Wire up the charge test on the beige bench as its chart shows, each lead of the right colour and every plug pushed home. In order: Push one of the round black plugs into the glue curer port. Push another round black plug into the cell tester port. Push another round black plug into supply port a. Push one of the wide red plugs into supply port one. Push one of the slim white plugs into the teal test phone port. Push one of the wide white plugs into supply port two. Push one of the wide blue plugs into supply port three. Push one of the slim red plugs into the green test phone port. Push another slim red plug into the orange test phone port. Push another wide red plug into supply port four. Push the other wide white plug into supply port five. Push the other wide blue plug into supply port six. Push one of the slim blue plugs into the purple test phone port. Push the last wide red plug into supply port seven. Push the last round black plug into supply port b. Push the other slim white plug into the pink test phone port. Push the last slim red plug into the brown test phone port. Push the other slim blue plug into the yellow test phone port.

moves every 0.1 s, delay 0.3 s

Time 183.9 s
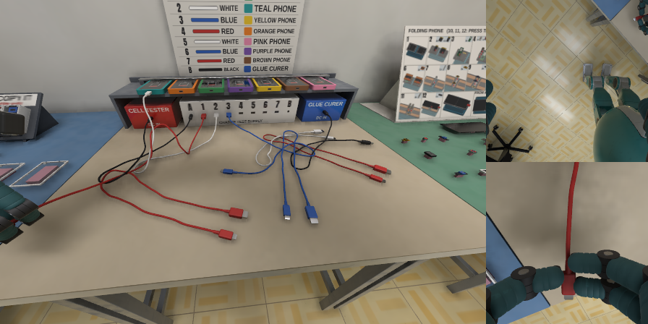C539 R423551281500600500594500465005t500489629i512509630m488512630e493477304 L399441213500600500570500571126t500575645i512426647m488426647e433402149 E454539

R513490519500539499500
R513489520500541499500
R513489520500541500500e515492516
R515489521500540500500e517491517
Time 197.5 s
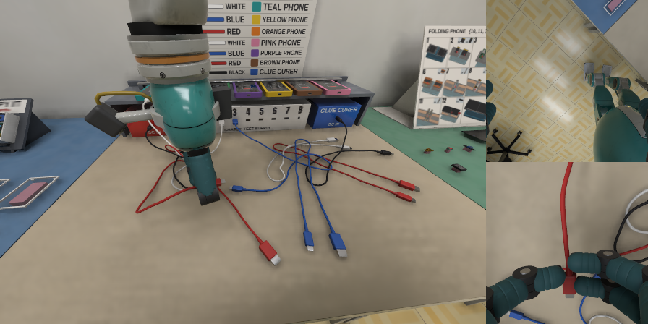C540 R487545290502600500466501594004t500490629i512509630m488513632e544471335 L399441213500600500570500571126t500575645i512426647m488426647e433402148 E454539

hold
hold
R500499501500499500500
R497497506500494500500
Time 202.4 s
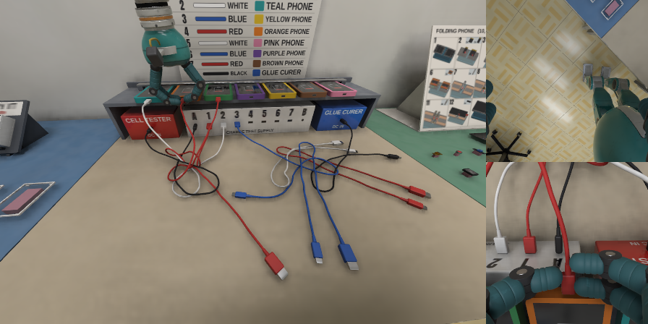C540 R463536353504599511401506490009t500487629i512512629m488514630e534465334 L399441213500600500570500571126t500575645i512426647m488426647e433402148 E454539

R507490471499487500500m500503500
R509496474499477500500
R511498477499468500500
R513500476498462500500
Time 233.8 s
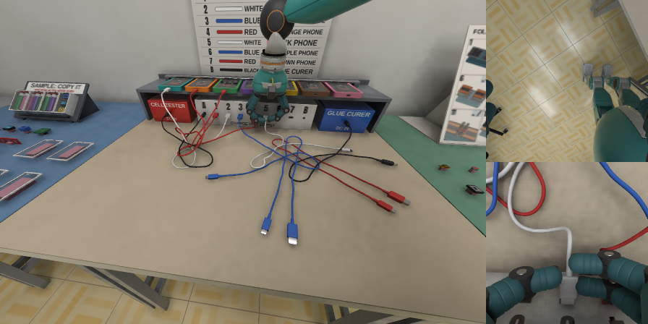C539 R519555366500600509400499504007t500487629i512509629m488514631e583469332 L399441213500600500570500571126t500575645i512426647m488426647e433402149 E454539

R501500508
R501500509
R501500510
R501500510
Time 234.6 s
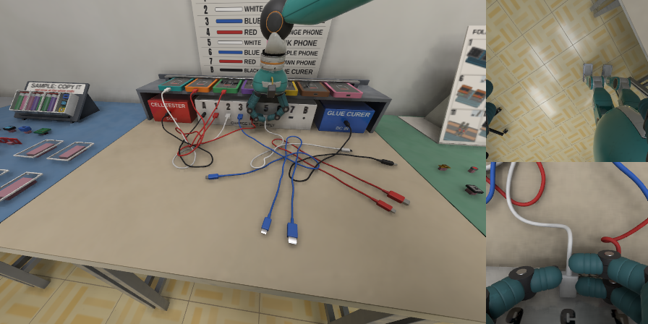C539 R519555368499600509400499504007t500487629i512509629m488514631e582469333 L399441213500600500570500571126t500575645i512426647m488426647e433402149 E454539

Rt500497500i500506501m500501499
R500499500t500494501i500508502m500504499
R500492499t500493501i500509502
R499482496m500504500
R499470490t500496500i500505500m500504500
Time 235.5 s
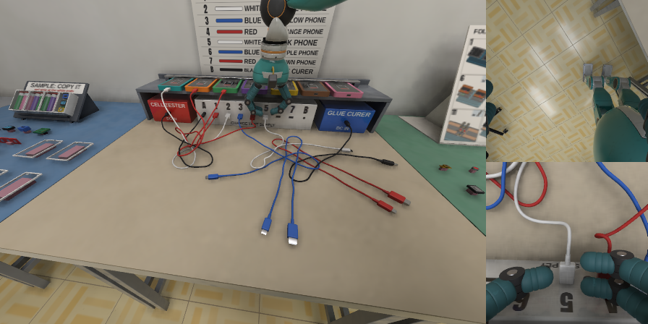C540 R518547366500600510400499504022t500480630i512519631m488519631e584465332 L399441213500600500570500571126t500575645i512426647m488426647e433402148 E454539

R497482479499484500500
R495492478499477500500
R494499477499471499500
R493503473499464499500e500497500
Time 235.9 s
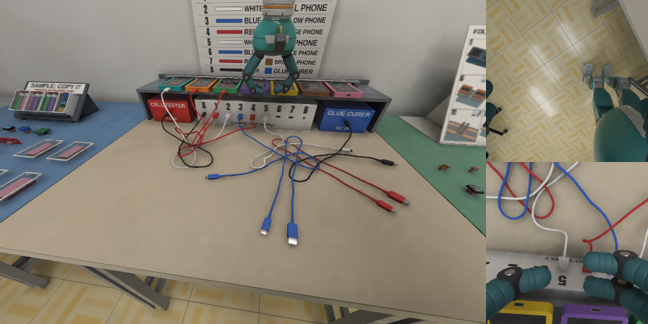C539 R517531357499600509400500495025t500479630i512521630m488521630e588458330 L399441213500600500570500571126t500575645i512426647m488426647e433402149 E454539

R493505469498459499500
R493508467498458499500
R492510467499458499500
R492513467499457499500
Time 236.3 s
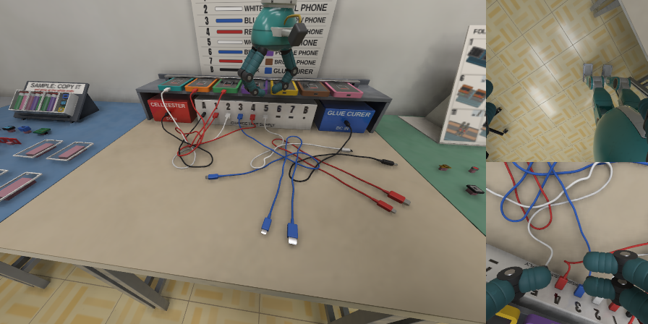C539 R514529347496600507411500454025t500479630i512521630m488521630e589456329 L399441213500600500570500571126t500575645i512426647m488426647e433402149 E454539

R492514468499457499500
R491513468499457499500
R491513468500457498500e484510506
R491513468500457498500e481510506
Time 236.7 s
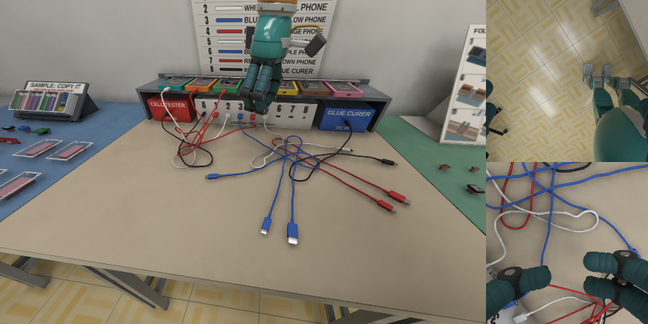C539 R511533332495600503457500410025t500479630i512521630m488521630e587458331 L399441213500600500570500571126t500575645i512426647m488426647e433402148 E454539

R490513469500457499500
R491514469500457499500
R491513469500457499500
R490512469500457499500
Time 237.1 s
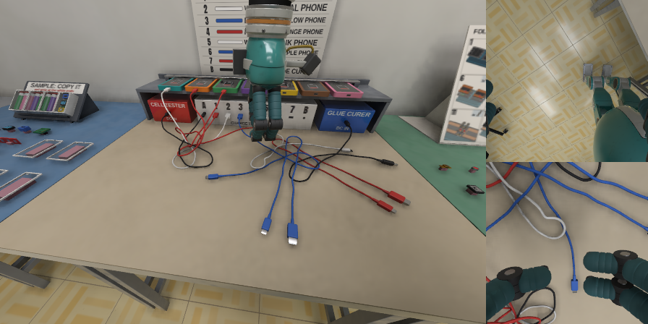C539 R507539318497600500520500402025t500479630i512521630m488521630e580464333 L399441213500600500570500571126t500575645i512426647m488426647e433402148 E454539

R490512469501457499500
R491512469501459500500
R493512469501460500500
R496511471501465500500
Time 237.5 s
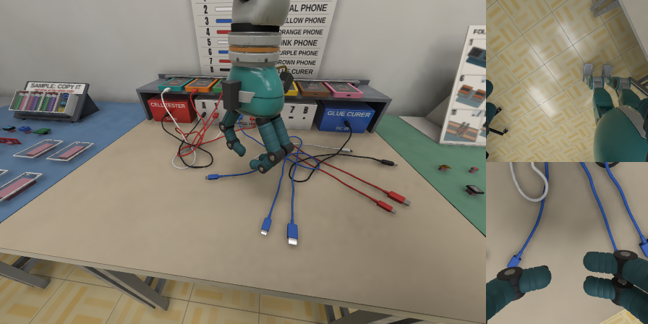C539 R502545304499600498576500435025t500479630i512521630m488521630e570471335 L399441213500600500570500571126t500575645i512426647m488426647e433402149 E454539

R498508475500472500500
R499506481500480500500
R500504487500487500500
R500502493500493500500
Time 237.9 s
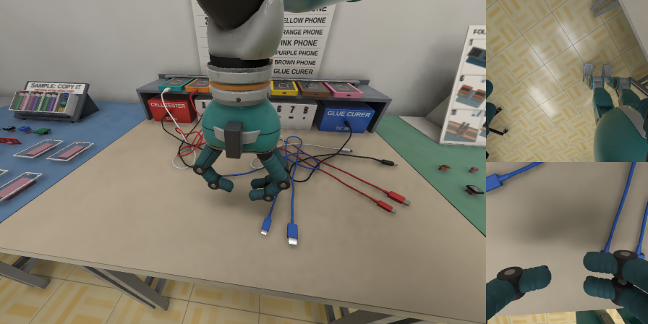C539 R499550291500600500599500488025t500479630i512521630m488521630e558477336 L399441213500600500570500571126t500575645i512426647m488426647e433402149 E454539

hold
hold
hold
B500501496
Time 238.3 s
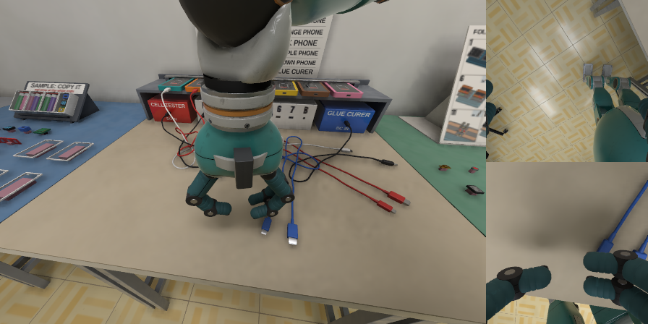C539 R499552285500600500599500511025t500479630i512521630m488521630e553480335 L399441213500600500570500571126t500575645i512426647m488426647e433402149 E454539

B500503484
B499505467
B498507451
B498509440
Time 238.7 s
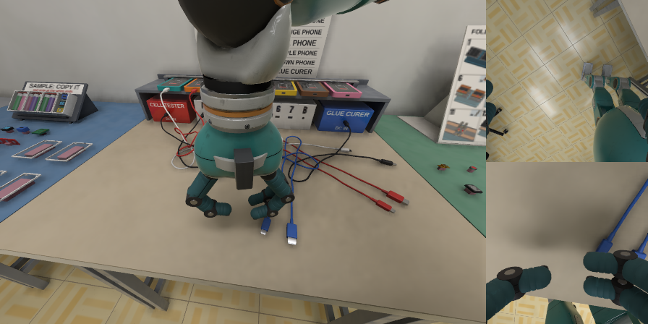C540 R499552285500600500599500511025t500479630i512521630m488521630e552480335 L399441213500600500570500571126t500575645i512426647m488426647e433402148 E454539

B498510435
B498510436
B498509442
B499508453
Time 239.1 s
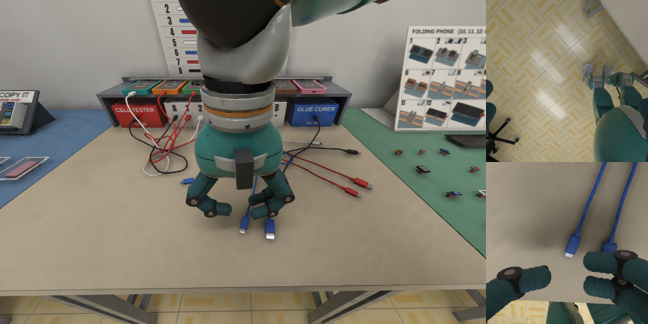C539 R499552285500600500599500511025t500479630i512521630m488521630e550480337 L399441213500600500570500571126t500575645i512426647m488426647e435402147 E454539

B499505468
B499502485
hold
hold
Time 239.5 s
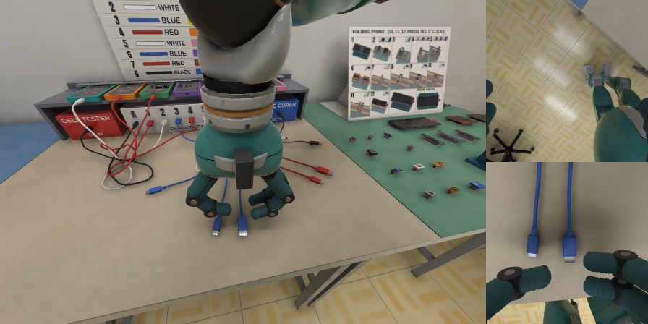C539 R499552285500600500599500511025t500479630i512521630m488521630e552480336 L399441213500600500570500571126t500575645i512426647m488426647e434402148 E454539

hold
hold
hold
hold
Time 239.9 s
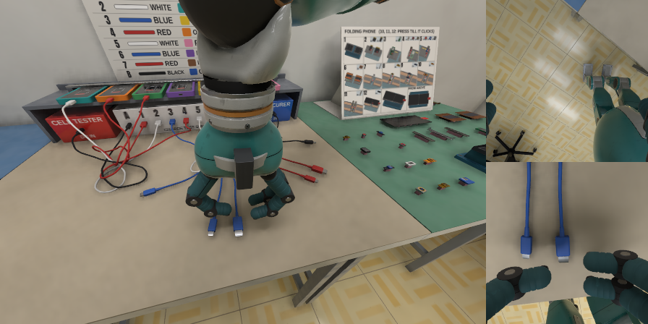C539 R499552285500600500599500511025t500479630i512521630m488521630e553480335 L399441213500600500570500571126t500575645i512426647m488426647e433402149 E454539

R499504502500499503500
R498509505500499505500
R498516507499498507500
R498520509499498509500
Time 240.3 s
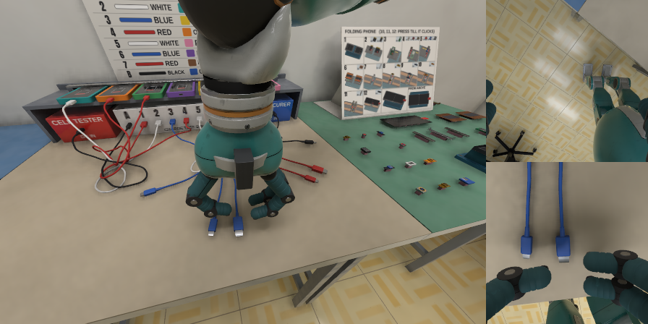C539 R499552285500600500599500511025t500479630i512521630m488521630e553480335 L399441213500600500570500571126t500575645i512426647m488426647e433402149 E454539

R499519506499498506500
R500515503499499503500
R504509501
R509503501
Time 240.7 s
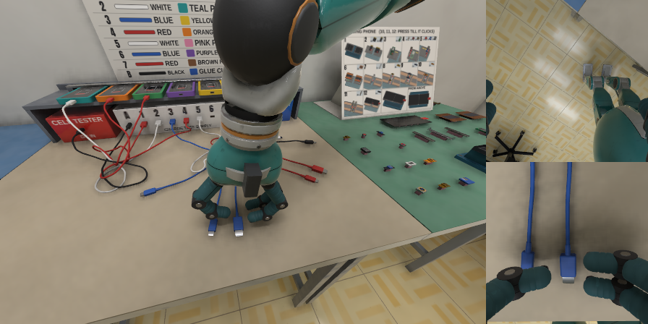C539 R498560288489599499599511513025t500479630i512521630m488521630e560482335 L399441213500600500570500571126t500575645i512426647m488426647e433402149 E454539

R512500501
R512499501
R507500500
R502500501501500499500
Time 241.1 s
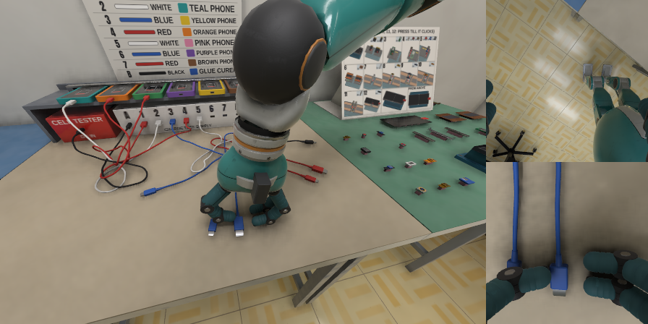C539 R500563288488599498598513514025t500478630i512521630m488521630e564484334 L399441213500600500570500571126t500575645i512426647m488426647e433402149 E454539

R497500503501500493500
R494499504502500488500
R494498502501500491500
R498499501
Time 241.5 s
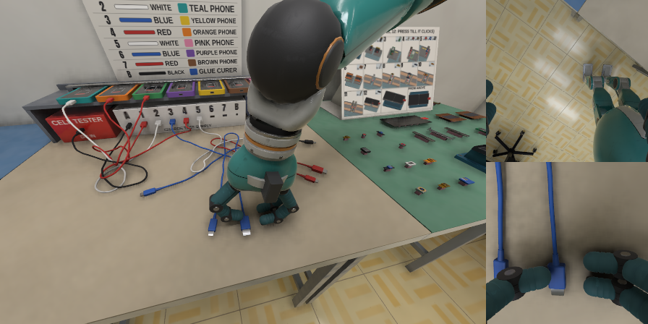C539 R503563289489599499598511514025t500479629i512521630m488521630e566483334 L399441213500600500570500571126t500575645i512426647m488426647e433402149 E454539

hold
R501500500
hold
hold
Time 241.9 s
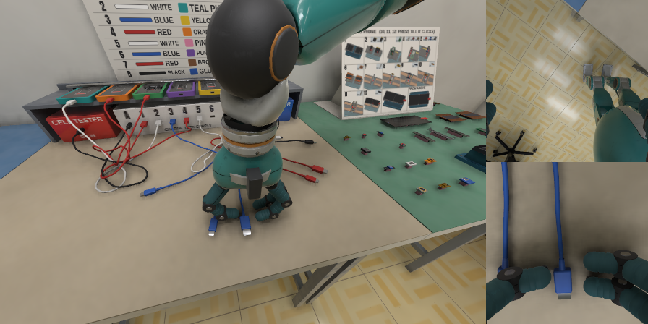C539 R502562290500600500599500514025t500479629i512521630m488521630e559483335 L399441213500600500570500571126t500575645i512426647m488426647e433402149 E454539

R500501499
hold
R501501499
hold
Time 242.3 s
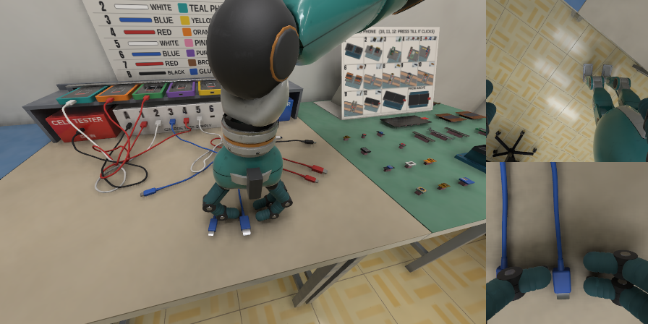C539 R502562290499600500599501514025t500479629i512521630m488521630e559483335 L399441213500600500570500571126t500575645i512426647m488426647e433402149 E454539

hold
hold
R498502501500499500500
R497504501500498500500
R497505501501498499500
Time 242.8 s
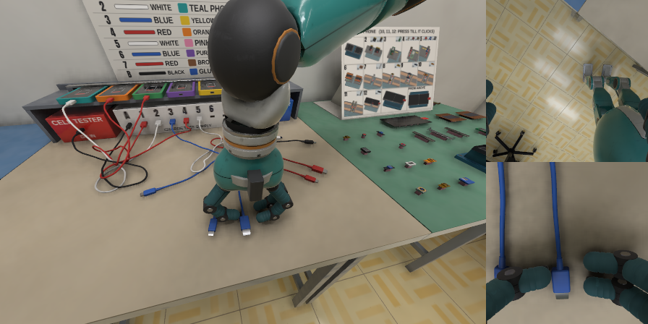C539 R502563289499600500599501514025t500479629i512521630m488521630e559483335 L399441213500600500570500571126t500575645i512426647m488426647e433402149 E454539

R497505501501498499500
R498503501500498500500
R499502500
hold
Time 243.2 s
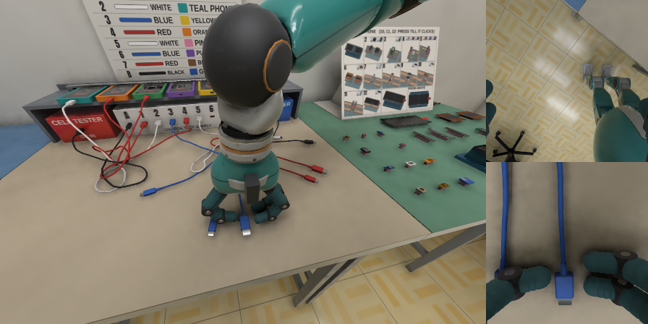C539 R501564290500600501599500517025t500479629i512521630m488521630e557484334 L399441213500600500570500571126t500575645i512426647m488426647e433402149 E454539

Rm500500501
Rt500498501i500499501
R499503500
R499504500
R499505500
hold
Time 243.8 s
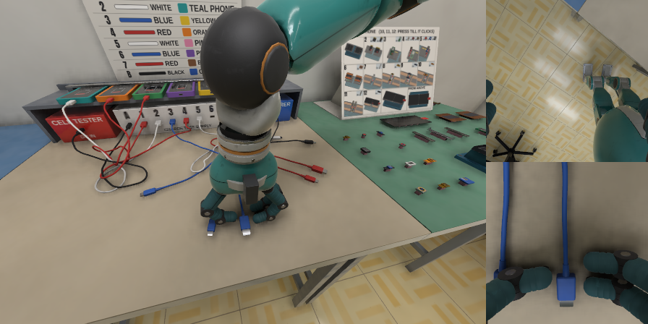C539 R500565290500600500598500518024t500479629i512521630m488521630e557484334 L399441213500600500570500571126t500575645i512426647m488426647e433402149 E454539

Rt500498502m500500502
Rt500498502
R499504500t500503501i500496501m500496501
R499503500t500504501
R499502500i500496501m500495501
Rt500505497i500496498m500496498
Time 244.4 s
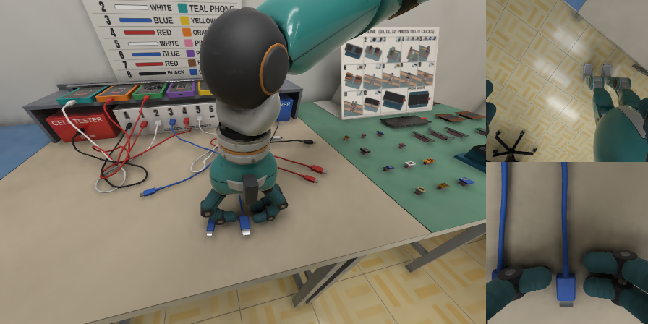C539 R500565290500600501598500518024t500479629i512521630m488521630e557484334 L399442213500600500570500571126t500575645i512426647m488426647e433402149 E454539

Rt500510494i500491496m500492496
Rt500512493i500490495m500490495
R500500500t500507497i500494498m500494498
Rt500507498i500496499m500493498
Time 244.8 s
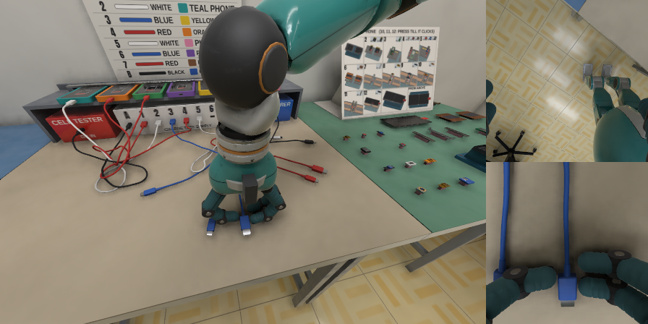C539 R500565290500600500598500518015t500484628i512516629m488516629e557484334 L399441213500600500570500571126t500575645i512426647m488426647e433402149 E454539

Rt500512494i500492496m500488495
Rt500513493i500490496m500487495
Rt500514492i500490495m500486494
R500500500i500490495m500486494
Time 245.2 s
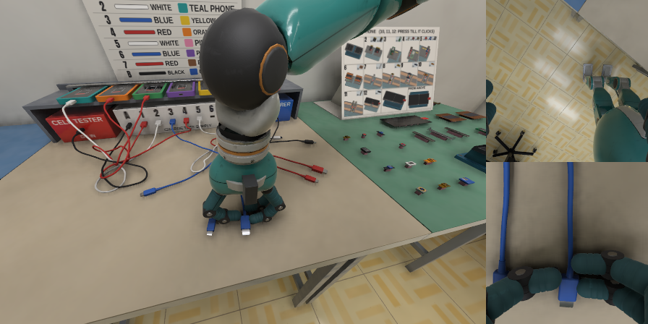C539 R500565290500600500598500518009t500487627i512511628m488515629e557485334 L399441213500600500570500571126t500575645i512426647m488426647e433402149 E454539

R500497500t500514491i500490495
R500492500t500515491i500489495m500486494
R500485500
R500481500
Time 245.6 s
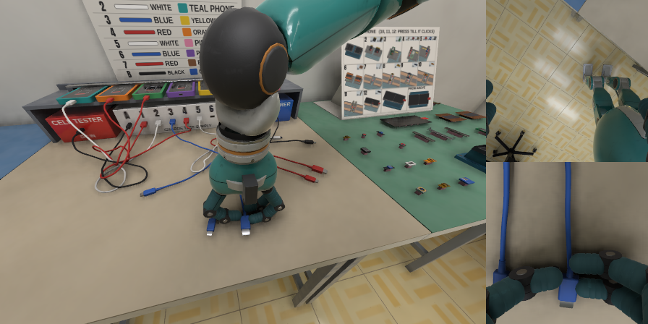C539 R500564290500600500598500518007t500488628i512510629m488514629e557484334 L399441213500600500570500571126t500575645i512426647m488426647e433402149 E454539

R500481500t500511493i500493496m500489495
R500482500
R500485500
R500489500i500492496m500488495
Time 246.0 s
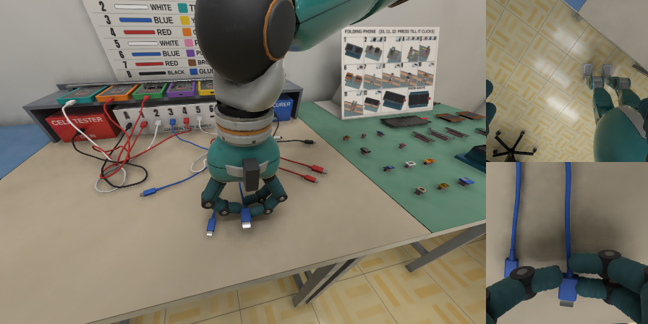C539 R500558290500600500598500518007t500488629i512510629m488514630e557481335 L399441213500600500570500571126t500575645i512426647m488426647e433402148 E454539

hold
R500499500
hold
hold
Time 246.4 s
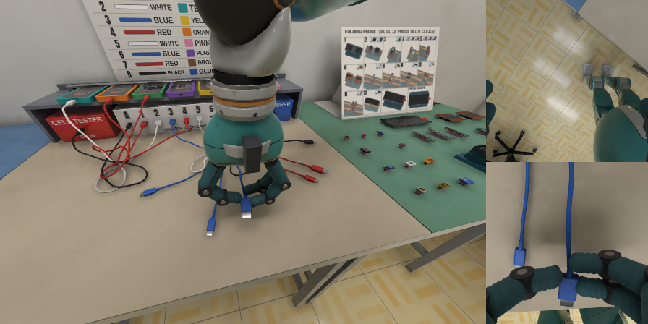C539 R500552290500600500598500518007t500488629i512510630m488514630e557477336 L399441213500600500570500571126t500575645i512426647m488426647e433402149 E454539

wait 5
R498499501500506500500
R496499502500514500500
R494498504500523500500
R492498506500531500500
R489497508500537500500
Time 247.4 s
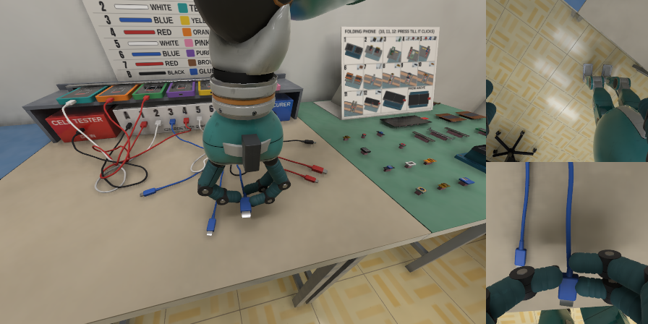C539 R500552290500600500599500514007t500488629i512510630m488514631e557477336 L399441213500600500570500571126t500575645i512426647m488426647e433402149 E454539

R488497508500541500500t500512492
R488496508500543500500t500514491i500490494m500486493
R488496509500543500500t500515490i500489493m500485492
R488496509500543500500t500516489i500488493m500484492
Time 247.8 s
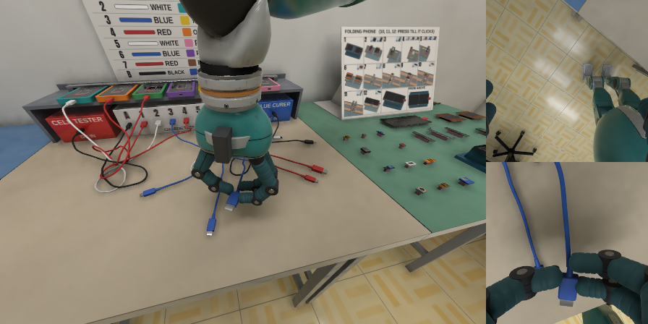C539 R496551293500600500596500471007t500488629i512510630m488514631e556478336 L399441213500600500570500571126t500575645i512426647m488426647e433402149 E454539

R489497509500541500500
R490497513501540500500
R491497517501540500500
R492497523500540501500
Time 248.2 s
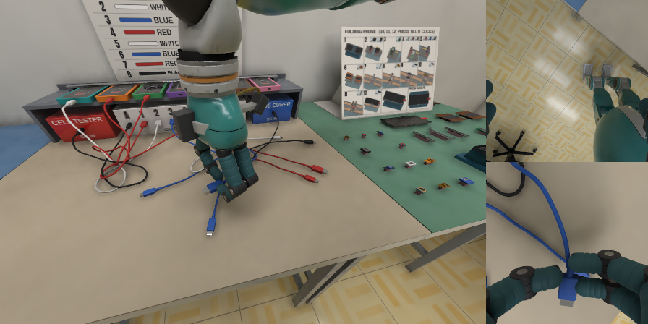C539 R491549296500600500559499419007t500488629i512509630m488514630e555480335 L399441213500600500570500571126t500575645i512426647m488426647e433402149 E454539

R494497528500540501500
R495497532500541500500
R495497535500543500500t500515490i500490494m500485493
R495497536501542500500t500516490i500489494
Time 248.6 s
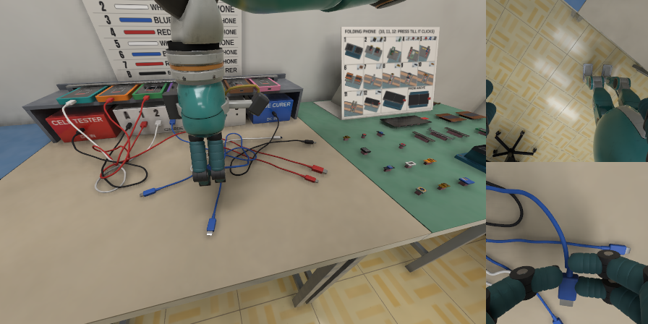C539 R487548304500600500502500400006t500488629i512509629m488513631e555481335 L399441213500600500570500571126t500575645i512426647m488426647e433402149 E454539

R496496535501540500500t500516489i500489493m500484492
R497495532501535500500
R497492530501529500500
R497484528501522500500t500514491i500491495m500486493
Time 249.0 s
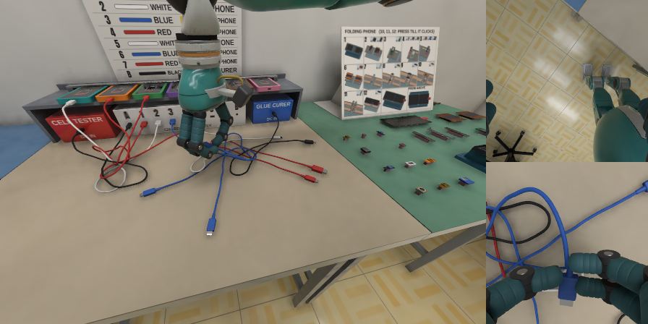C539 R485546319500600500442500418006t500488629i512509630m488513631e558481335 L399441213500600500570500571126t500575645i512426647m488426647e433402149 E454539

R497477529502516499500t500512493i500492496m500488494
R497475531503511498500
R498479531503507498500
R498491530503505498500
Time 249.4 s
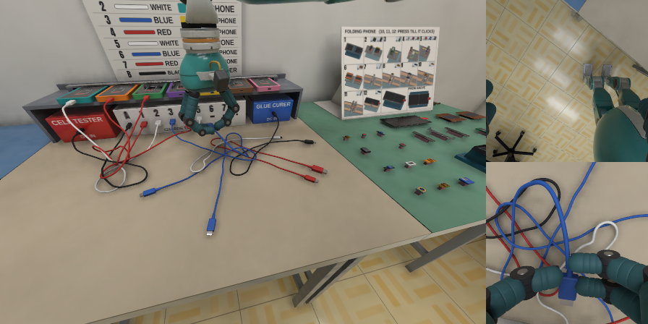C539 R484542332500600501412501452006t500488629i512509630m488514631e559479335 L399441213500600500570500571126t500575645i512426647m488426647e433402149 E454539

R497506528503504498500
R496523527502503499500
R495533527e489511498
R496536524t500513492i500491495m500487494
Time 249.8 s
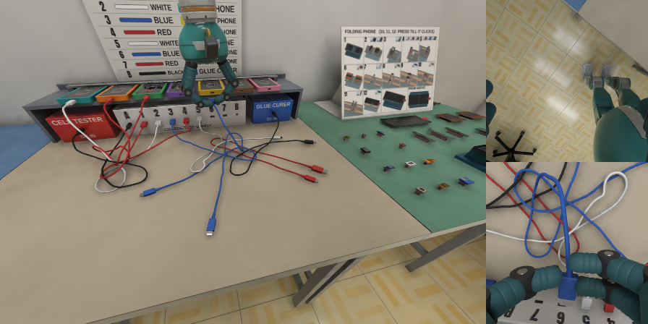C539 R483534346504600504407505464007t500488630i512509630m488513631e556474336 L399441213500600500570500571126t500575645i512426647m488426647e433402149 E454539

R496532520t500515490i500490494m500486493
R497525514t500516489i500489493m500484492
R498516509t500517488i500488492m500484491
R499508505t500515490i500489494m500485492
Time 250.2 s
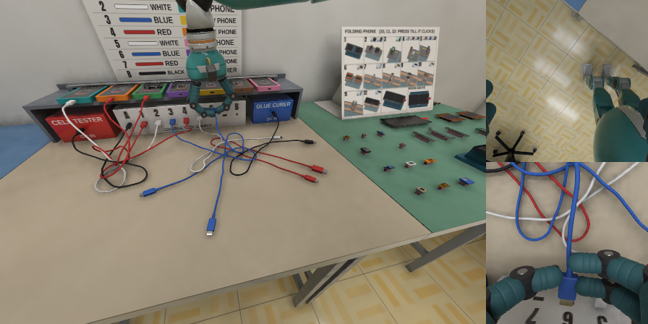C540 R482546357505600506406507467006t500488630i512509630m488513631e551479335 L399441213500600500570500571126t500575645i512426647m488426647e433402149 E454539

Rt500512492i500492495m500488494
R500500500
hold
hold
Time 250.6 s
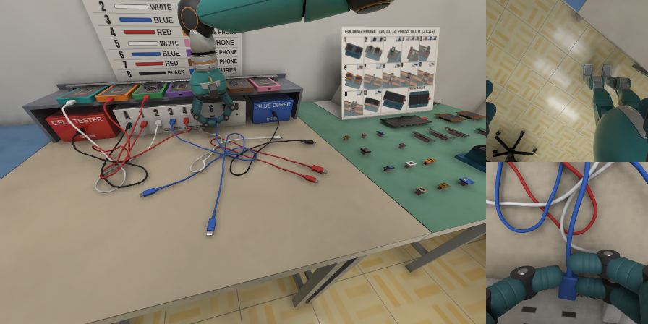C539 R481554362505600506406507467006t500488630i512509630m488514631e548483334 L399441213500600500570500571126t500575645i512426647m488426647e433402148 E454539

hold
R500501500
hold
hold
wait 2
